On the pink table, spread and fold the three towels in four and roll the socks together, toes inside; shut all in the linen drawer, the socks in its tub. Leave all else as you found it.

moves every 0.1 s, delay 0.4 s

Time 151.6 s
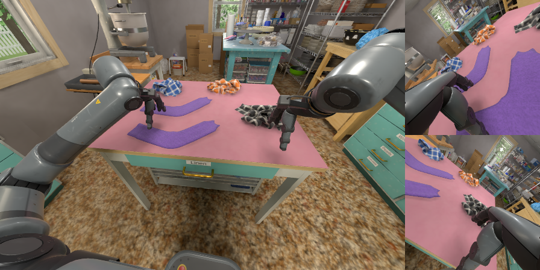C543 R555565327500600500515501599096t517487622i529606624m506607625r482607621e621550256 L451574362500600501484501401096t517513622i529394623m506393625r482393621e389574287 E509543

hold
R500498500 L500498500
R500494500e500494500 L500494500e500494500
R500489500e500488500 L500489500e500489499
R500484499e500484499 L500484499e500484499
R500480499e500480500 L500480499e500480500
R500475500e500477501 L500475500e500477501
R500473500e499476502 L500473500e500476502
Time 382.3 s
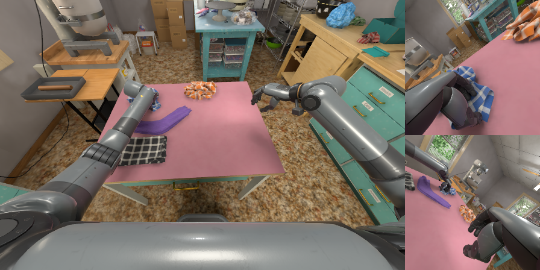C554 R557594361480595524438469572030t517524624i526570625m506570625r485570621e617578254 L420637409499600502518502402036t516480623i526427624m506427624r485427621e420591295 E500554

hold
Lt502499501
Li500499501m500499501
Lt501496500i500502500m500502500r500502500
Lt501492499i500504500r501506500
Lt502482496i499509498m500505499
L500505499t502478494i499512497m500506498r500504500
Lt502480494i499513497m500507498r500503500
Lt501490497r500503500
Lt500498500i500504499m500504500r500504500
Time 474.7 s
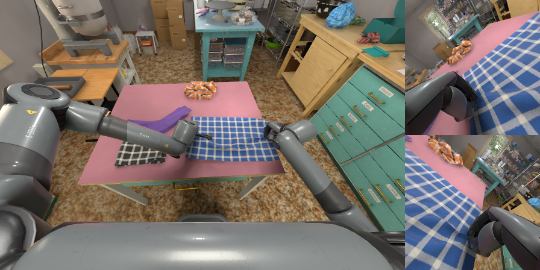C554 R580638351500600504503496600000t517546619i524557622m506558622r486559621e601602237 L488638352500600504497504400000t517454619i525442623m506442622r486441621e408549307 E500554

Rt502511495i499490497m500496499 Lt502488495i499510497m500504499
R500505500m500496499r500498499 Lr500502500
Rt503519490i499486494m500493497 Lt503481490i499514494m500506497
Rt504521489i499485494r500498500 Lt504479489i499516494m500507497
Rm500493497 L500504499
Rt504521489 Lt504479489m500507497
R500504500t504522489i499484493m500493497r500499500 Lt504479489i499517493m500508497r500501500
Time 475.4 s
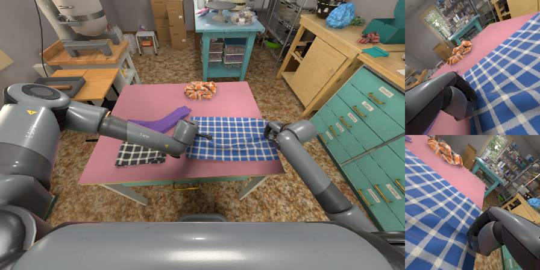C554 R580637351500600505503495600000t517546620i524556623m506556623r487555621e601602237 L488638352500600505497505400000t517454619i525442623m506443623r487445621e408549307 E500554

Rm500492497
Lt504479489
Rt504522488r500499500 Lr500501500
Ri499483493 Lt504478488
Li499518492m500509496
hold
Rm500491496r500499500
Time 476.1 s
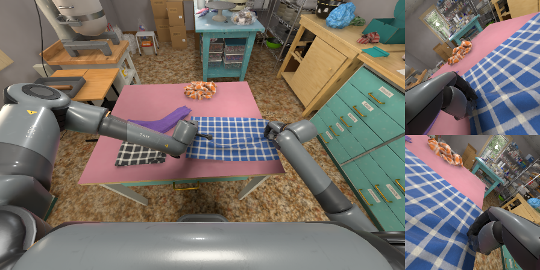C554 R580637351500600505503495600000t517547620i524556624m506556624r487553621e601602237 L488638352500600505497505400000t517453620i525442624m506443623r487446621e408549307 E500554

Rt504523488
R501502500 L500502499
R501497500498500500500i499483492 L500496498497501500500
R503489500496500500500 L502488496496501499500
R504480500496500501500 L503480495495501499500
R505474500495499502500 L503474493494501498500
R506471499494498502500e507494508 L503471491493502498500e494477496
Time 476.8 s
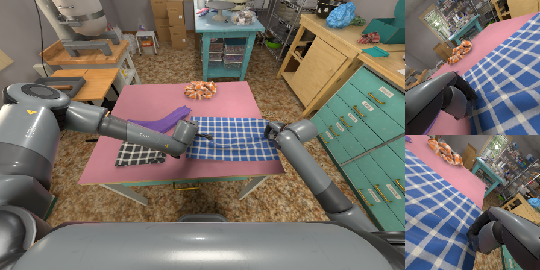C554 R580637350500600503503497600000t517547620i524556624m506556624r487552621e601601237 L488637351500600503497503400000t517453620i525442624m506443624r487447621e407548307 E500554

R505470499494498502500i499483492e511488514 L504470490493502498500e495475496
R505472498493498502500 L504471489492502498500e495477495
R506471496493498502500m500489495 L505471488492503497500e495479494
R506471491492497502500i499486494 L505472486492503497500
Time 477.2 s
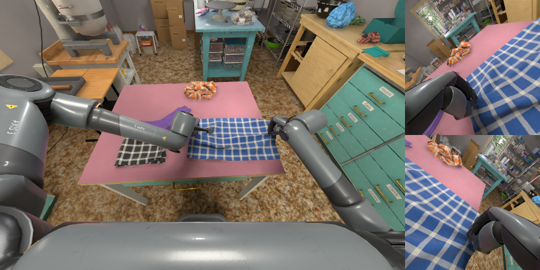C554 R583626350498600496501504600000t516548620i524555624m506557624r487552621e604598242 L489626348503600494494494400000t517452620i525442624m506443624r487447621e405541305 E500554

R505472487492496502500 L504473485492503497500
R505473484493496503500r500499500 L504474484492503497500
R505475481493496503500 L504475483492504497500
R505477479492496502500 L504476483492504497500
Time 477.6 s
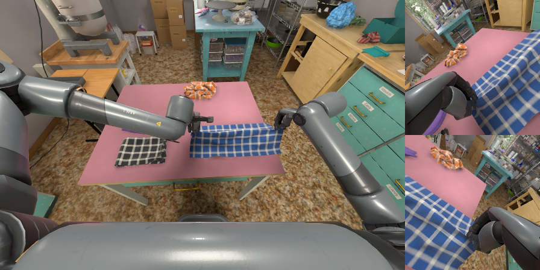C555 R585614347495599485497515599000t516550619i524553623m506558625r487552621e609592247 L491614341507598482490483402000t516452620i525442624m506443624r487447621e402531302 E500554

R504479478492497502500 L503479481492504498500
R503481476492497503500e510487494 L503481478491504498500
R503483474492496503500e516477487 L502484475491504497500
R503486472492497502500e517472483 L502486472491505497500
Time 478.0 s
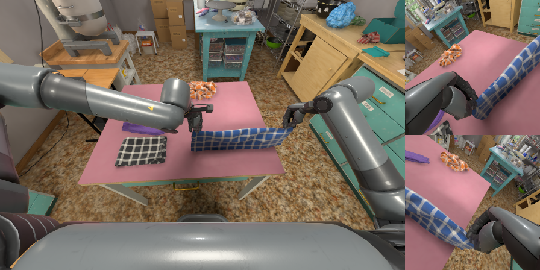C554 R587603338493596474490525596000t516550619i524553624m506558625r487551621e612588248 L493603334510595470484472405000t516452620i525442624m506443624r487447621e399525299 E500554

R502489472493498502500e514474481 L502488473492504498500
R501492475494498502500e511478482 L501492476493504498500
R501494480495498502500e507484485 L501495481494503498500
R500496486496499501500e505487489 L501497486496502499500
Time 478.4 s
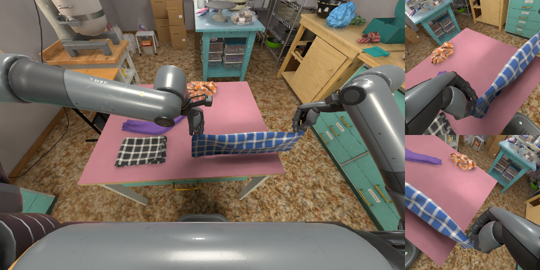C555 R588595326492593463484536592000t516550619i524553624m506558625r487551621e618579243 L494595322511590458476461411000t516452619i525442624m506443624r487447621e396521295 E500554

R500499491498499501500e502493493 L500498491498501500500
Re501497497
L500500499499500500500
hold
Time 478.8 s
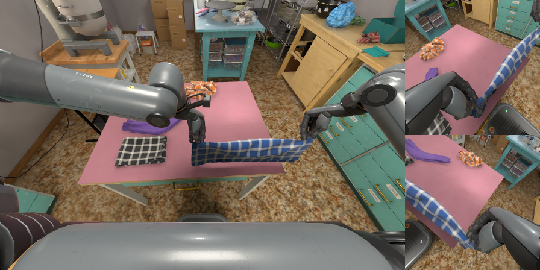C554 R588592317491589456481542589000t516550619i524553624m506558625r487551621e621571236 L495592313511586450471455416000t516452619i525442624m506443624r487447621e395520293 E500554

hold
hold
hold
hold
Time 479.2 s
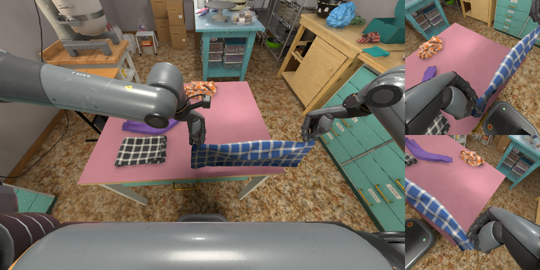C554 R588592316490589456480542589000t516550619i524553624m506558625r487551621e622570235 L494592312511585449471453416000t516452619i525442624m506443624r487447621e395519293 E500554

hold
hold
hold
R500499500
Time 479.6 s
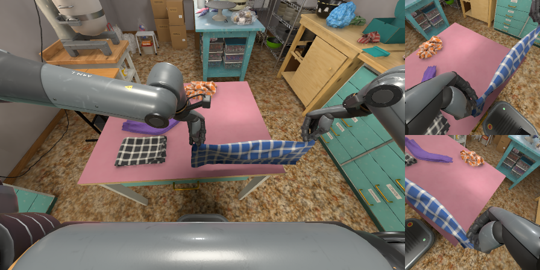C554 R588592316490589456480542589000t516550619i524553624m506558625r487551621e622570235 L494592312511585449471453416000t516452619i525442624m506443624r487447621e395520293 E500554

R500502500 L500502500
R500506500 L500506501e500499501
R500511501 L500511502
R500516503 L500516503
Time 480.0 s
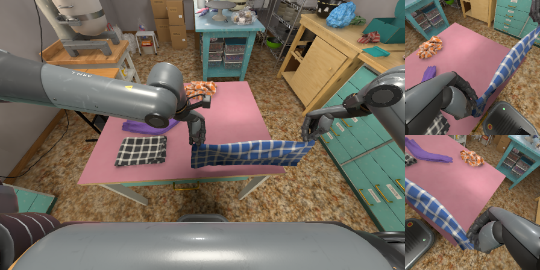C554 R588592316490589456480542589000t516550619i524553624m506558625r487551621e622570235 L494592312511585449471453416000t516452619i525442624m506443624r487447621e395520293 E500554

R500518507 L500519507
R499518512500501499500 L499518512501499501500
R499517517 L498517516502498502500
R499515519501501498500 L499515518502497502500
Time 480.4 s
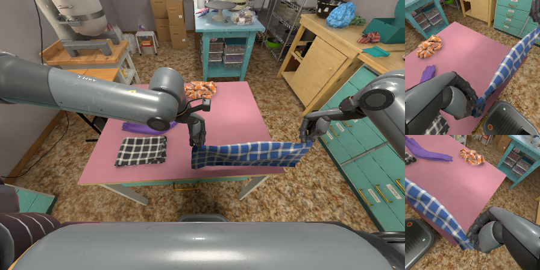C554 R588597317490589456480542589000t516550619i524553624m506558625r487551621e621571234 L494597313511585449471453416000t516452619i525442624m506443624r487447621e396521295 E500554

R499514519 L499514519502497502500
R499514519502501499500 L499515519502497502500
R499515519502501499500 L499515519502497502500
R499515519501501498500 L499515518502497502500e507505507
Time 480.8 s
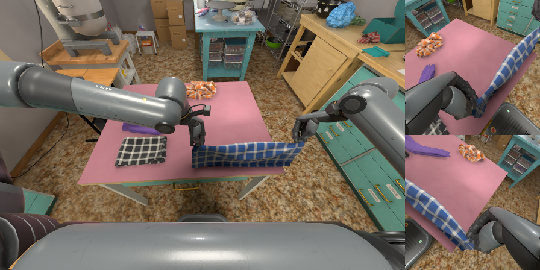C555 R588604324491589456482542589000t516550619i524553624m506558625r487551621e621571239 L494604319511586451474454415000t516452619i525442624m506443624r487447621e398525298 E500554

R499515519501501498500 L498514519502497502500e508504507
R499515519502501499500 L499514519502497502500e508506507
R499514518502501499500 L499515518502497502500e508508507
R499514518501501499500 L499515519502497502500e509508507
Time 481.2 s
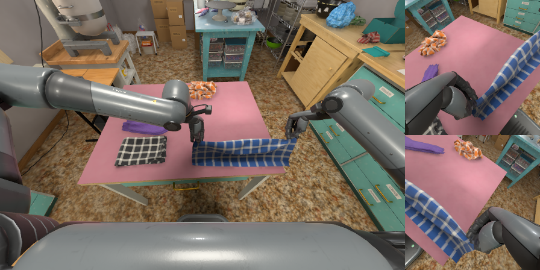C554 R588611332493590457484542589000t516550619i524553624m506558625r487551621e621572246 L494611328510588453480456413000t516452619i525442624m506443624r487447621e401528301 E500554

R499514519501501498500 L499514519502497502500
R499515519502501498500 L499514518502497503500
R499515519502501498500 L499515519502497503500
R499515518 L499515518503496502500
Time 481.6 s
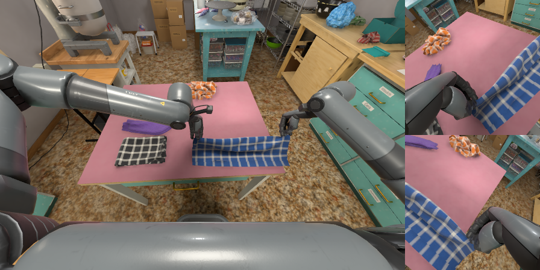C554 R587617341494591458486541590000t516550619i524553624m506558625r487551621e619575253 L493617337509589456485457411000t516452619i525442624m506443624r487447621e405531305 E500554

R499516517501501499500 L499516517503496502500
R499518516501502498500 L499517517502497502500
R499517514 L499517514501498502500
R499515512502501499500m500488495 L499516512501498502500
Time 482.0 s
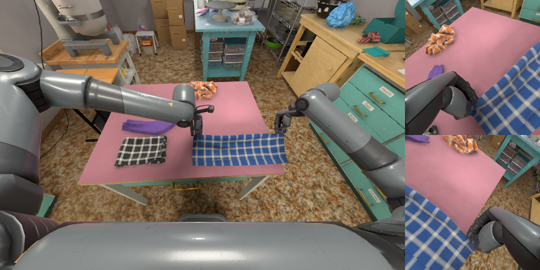C554 R587624350495591460488540591000t516550619i524553624m506558625r487551621e615578260 L493624345508591459491459409000t516452619i525442624m506443624r487447621e410535308 E500554

R499513509 L500513510502498501500
R500509506 L500509506e505503502
R500506504 L499505503
hold
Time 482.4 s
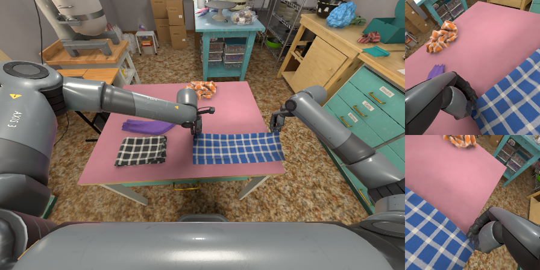C555 R587632356496592461491539592000t516550619i524553624m506558625r487551621e612581264 L493632352506592460496461408000t516452619i525442624m506443624r487447621e414540310 E500554

hold
L500500500
hold
Rt505518490i499486493m500489495r500501500 Lt504482491i499516494m500508497
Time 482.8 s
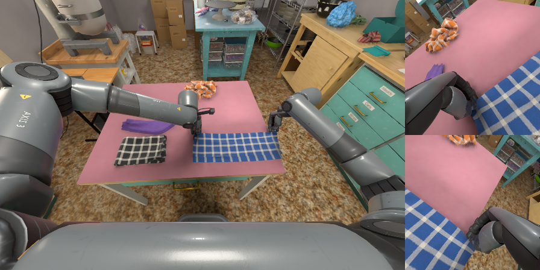C555 R587634358496592461491538592000t516550619i524553624m506558625r487551621e610582266 L493633354507592462497462408000t516452619i525442624m506443624r487447621e415540310 E500554

Rt503506497i500494497m500494497r500504500 Lt502493498i499510497m500504499r500498500
Rt502491503i500502500m500499499r499507500 Lt501507503i500503500m500500501r500495500
Rt501486504i500505501m500501500r499507500 Lt500512503i500500501m500498500
Rt501484505 Lt500514503m500498500
Lt500510502i500499500
Rt500494501i500504501m500504500r500504500 Lt500506501i500496499m500496500r500496500
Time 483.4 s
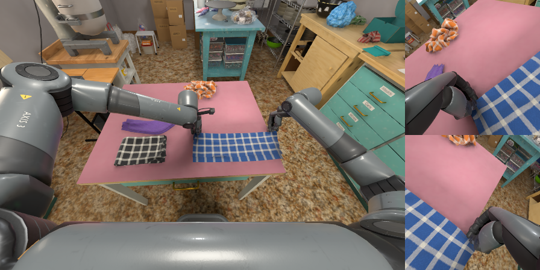C555 R587633358496592462491538592000t516548619i524554624m506557625r487554621e611582266 L493633354507592462497462408000t517453621i525442625m506443625r487445621e415540311 E500554

Ri500504500
Lt500501500i500497500
hold
Rt500497500i500504500m500503500r500503500 Lt500503500i500496500m500497500r500496500
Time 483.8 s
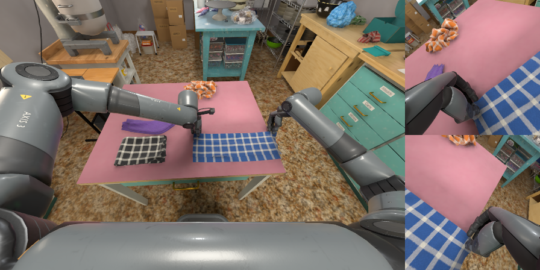C554 R587633358496592462491538592010t517533624i525559625m506559625r486560621e611582266 L493633354507592462497462408010t517467624i525441625m506441624r486441621e415540311 E500554

Rm500503500
hold
hold
hold
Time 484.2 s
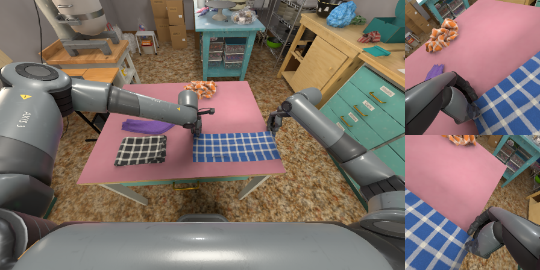C554 R587633358496592462491538592015t517531624i525563624m506563625r486563621e611582266 L493633354507592462497462408015t517469624i525437625m506437624r486437621e415540311 E500554

hold
R500493501t500498500i500501500m500501500r500502500 L500493501t500502500i500499500m500498500r500499500
R499487502m500502500 L501487502500500501500t500503500i500498500m500497500r500498500
R497483496503500499500t500497500i500502500m500503500r500502500 L503483496503499502500r500498500
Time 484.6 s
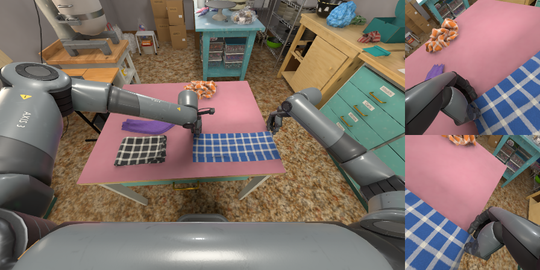C554 R587633358496592462491538592020t516529624i525565625m506565625r486565621e611582266 L493633354507592462497462408020t516471624i525435624m506435624r486435621e415540311 E500554

R493483487506501498500m500502500 L505483488506499502500
R489486477510501497500r500501500 L509486479510498503500
R484491469512501497500 L512491471512498504500
R482495465511501497500 L514495467510498504500e508497503
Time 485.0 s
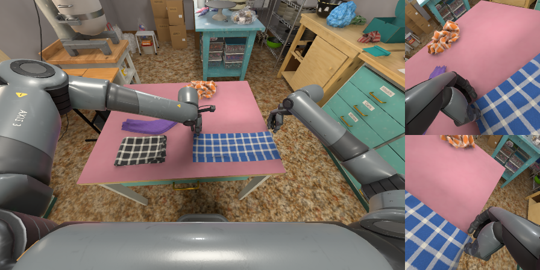C555 R586629358497593463491536593023t516527624i525566625m506567625r486567621e612581265 L493629353506593464498464407024t516473624i525433624m506433624r486433621e415538310 E500554

R482498466507501498500 L514498468507498503500e510498504
R482504467503500499500 L513504469e511503505
R482508468 L514508470e512508505
R483510472 L512510474500501500500e512510504
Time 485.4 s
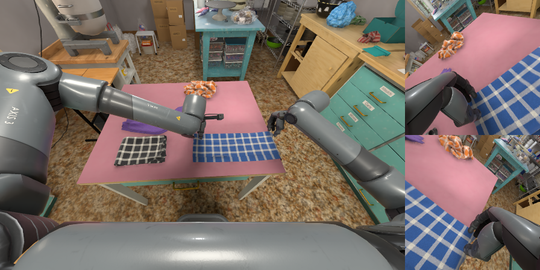C554 R580624346501598479495521598025t516526624i525567625m506568625r486568621e617580249 L498624343502598479503479402025t516474624i525433624m506432624r486433621e416535311 E500554

R486512476 L510511478e510509504
R491509483 L508509485500500500500
R494507489 L505508490
R496505494 L502505494
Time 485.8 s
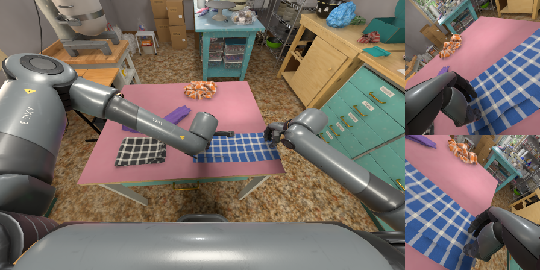C554 R572627332502598482495518598025t516526624i525567625m506568625r486568621e618580238 L504627330501598482503482402025t516474624i525433624m506432624r486433621e421537312 E500554

hold
hold
hold
R500500500 L500500500
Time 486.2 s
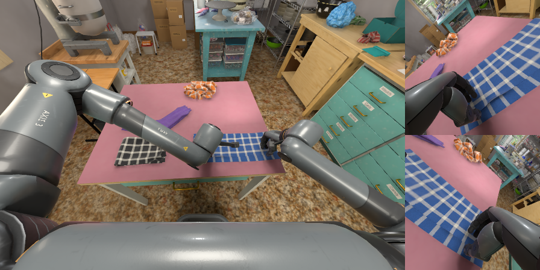C554 R569631327501598482495518598025t516526624i525567625m506568625r486568621e617581234 L506631325500598482504482402025t516474624i525433624m506432624r486433621e423541313 E500554

R500504500 L500504500
R500508500 L500508500
R500509500 L500510499
R500508499 L499509499
R500506499 L499506500
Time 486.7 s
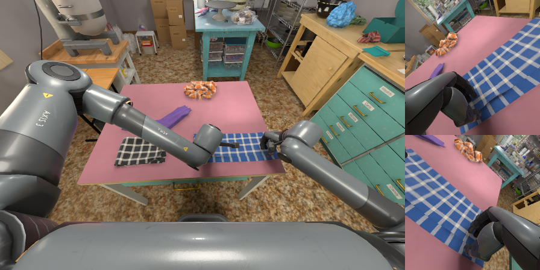C554 R569632327501598482495518598025t516526624i525567625m506568625r486568621e617582234 L506631325501598482503482402025t516474624i525433624m506432624r486433621e424541313 E500554

R500504499 L500504500
R500503500 L500503499
R500502500 L500502499
L500502499
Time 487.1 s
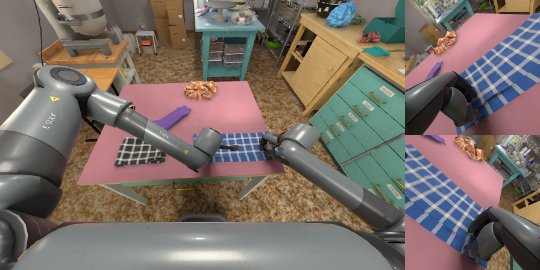C554 R569635327501598482495518598025t516526624i525567625m506568625r486568621e616583233 L506635325501598482504482402025t516474624i525433624m506432624r486433621e424544314 E500554

hold
Li500500501
hold
Ri500501501
Li500499500
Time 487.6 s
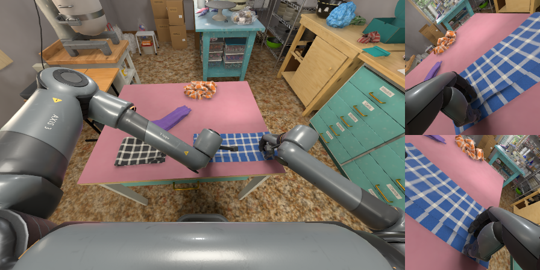C554 R569636327501598482495518598025t516526624i525567625m506568625r486568621e616583233 L506636325501598483504483402025t516474624i525433625m506432624r486433621e424545314 E500554

hold
R500502498i500502500 L500502498
R500502496 L500501496
R500501494 L500501494
R500501492 L500501492
R501501492 L500501492
R501501492i500499500 L501501492
R501500492 L501500492i500501500
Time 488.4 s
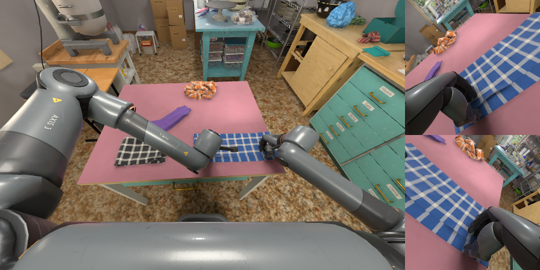C554 R569635326501598482495518598026t516526624i526569625m506568625r486568621e616582232 L506635324501598483504483402026t516474624i525431625m506432624r486433621e424545314 E500554

R501500492i500498500 L501500492
R500501493 L500501493i500501500
R500500495 L500500494i500501500
R500500496i500499500 L500501496
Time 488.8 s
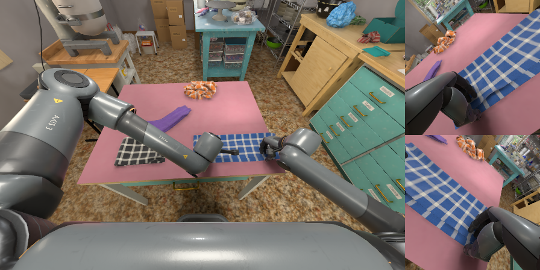C554 R569635322501598482495518598026t516526624i526569625m506568625r486568621e616581229 L506635320501598482504482402026t516474624i525432625m506432624r486433621e424545314 E500554

R500501497 L500501497i500501500
hold
hold
hold
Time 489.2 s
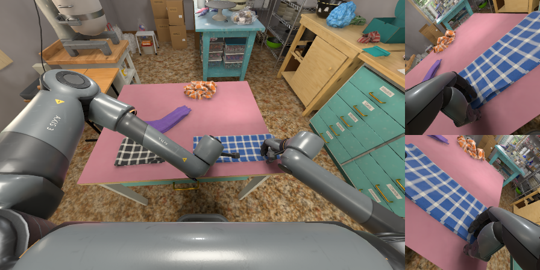C554 R569635320501598482495518598026t516526624i525568625m506568625r486568621e616580226 L506635318501598482504482402025t516474624i525432625m506432624r486433621e425546314 E500554

R500496501500497500500m500501500r500501500 L500496500m500499500r500499500
R501490501500494500500t500498500i500501500m500502500r500502500 L499491501t500502500i500499499m500498500r500498500
R502484502500492500500i500502500 L498486503
R503482503501490501500 L497482504i500498500r500498500
R505485505501487501500t500498500i500502500m500502500r500502500 L495482505m500499500
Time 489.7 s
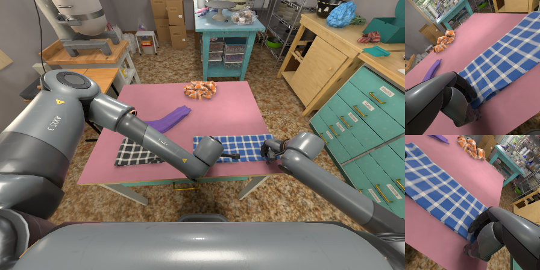C554 R569635320501598482494518598026t516526624i525568625m506568625r486568621e617580226 L506635318501598482504482402025t516474624i525432625m506432624r486432621e424546314 E500554

R508490505501486501500 L492485506
R511493505502486501500i500502500 L490488508501502500500i500499500
R513495505504486502500m500501500r500501500 L489489509502503500500
R515496506505486503500t501499500i500502500m500501500r500501500 L487491509502503500500
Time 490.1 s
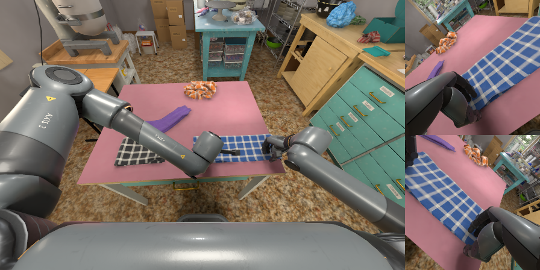C554 R570629321503599483480517597029t516524624i526569625m506570625r485570621e620574227 L505629319501598482503482402029t516476624i526431624m506431624r485430621e421541313 E500554

R516496506505486503500m500501500 L486492509503503500500e486488493
R517496506505487503500t500498500m500501500r500501500 L485492510503503500500e486488492
R519497505505487504500i500501500m500501500r500501500 L484493512503504500500
R519497505506488505500t500498500i500501500m500502500r500502500 L482494512503505500500
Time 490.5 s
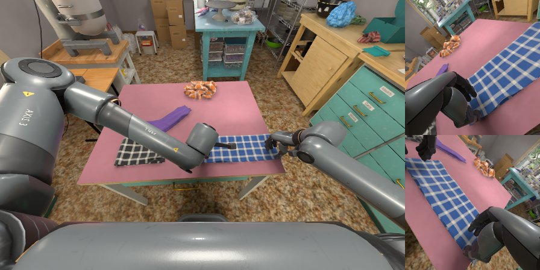C555 R575626323504599489459512591032t516523624i526571625m506571625r485572621e621569225 L501623322500599484500484401029t516476624i526430625m506430624r485430621e415537310 E500554

R519498505507488505500i500501500 L481494512503504500500
R519498505507488505500t500498500i500502500 L480493513503504500500
R519499505507489506500m500501500r500501500 L479493514503505500500
R518500504507490507500t500498500i500502500m500502500r500502500 L478492515503504500500
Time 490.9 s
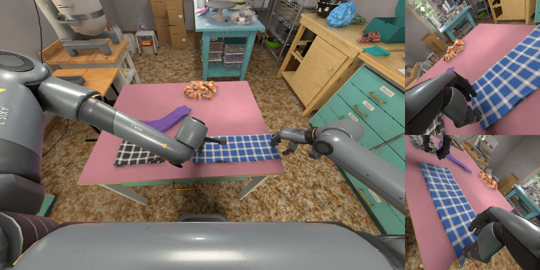C555 R583624326500600498441502581035t517521624i526573625m506573625r485573621e621567222 L494620328500599489495489401030t516476624i526430625m506430624r485430621e407533306 E500554

R516501503508490508500 L477491516502504500500
R514503502508491509500t500498500i500501500m500502500r500502500 L477490516502503499500
R513505501507492510500i500501500 L478490516501503499500
R513507501507493510500t500498500i500502500m500501500r500502500 L479491516501503500500e488490484
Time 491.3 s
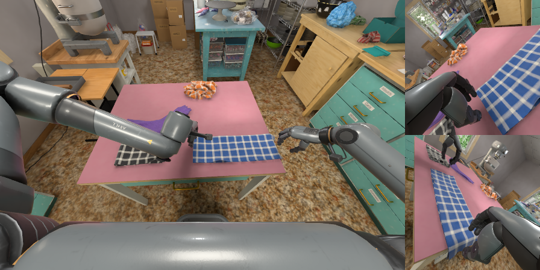C554 R591623329491599509429487569039t517519624i526575625m506574625r485574621e620572222 L485617334499600494488493401030t516476624i526430625m506430624r485430621e398530299 E500554

R513509501507494511500m500501500 L479492516501502500500
R511510501507494511500t500498500i500502500m500502500 L480491515501502500500
R510510501507494512500r500501500 L479492515501502500500
R509511501507495512500t500498500r500502500 L477492516501503500500
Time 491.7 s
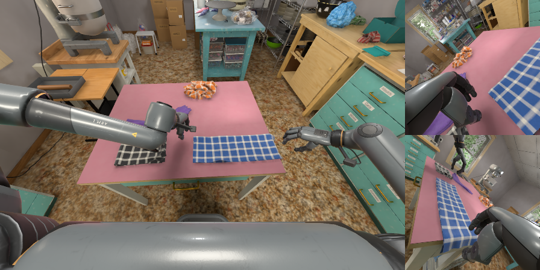C554 R597624330475595519424469557043t517517624i526576625m506577625r485577621e616581224 L475612341500600496483496402030t516476624i526430625m506430624r485430621e391527291 E500554

R507512501507496512500i500502500m500501500 L476492517501503500500
R505513501506496512500t500498500m500502500r500502500 L474492518502503499500
R504514501506496512500 L471493519502503499500
R501516502506496512500 L467494520501504500500e492495485
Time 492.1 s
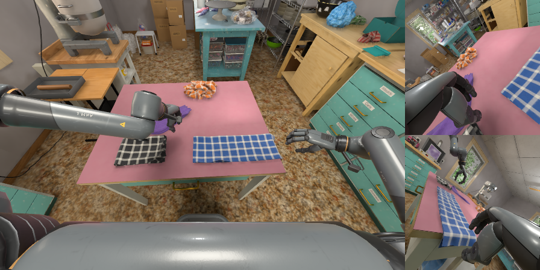C554 R602628331456586526427449545046t517515624i526578625m506578625r485578621e612589230 L465609348499600498479498402030t516476624i526430625m506430624r485430621e386524284 E500554

R499516503506497511500 L465494520502505500500e495494487
R498515503505498510500 L467495518502505499500
R497514502504498508500 L471496515501504499500
R497510502503499506500 L478497511501503500500
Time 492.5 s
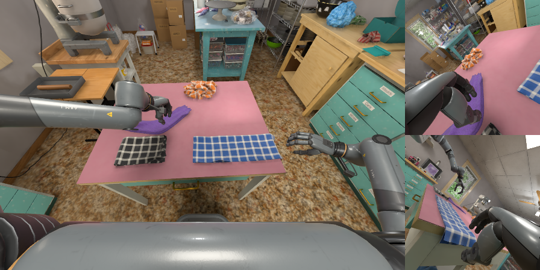C554 R604634332440573532435432534050t516514624i527580625m506580625r484580621e608595239 L453605356500600500474500403030t516476624i526430625m506430624r485430621e382523278 E500554

R498506501501500504500 L485498508501502500500
R499503501 L493499504
R500501500500500500500
hold
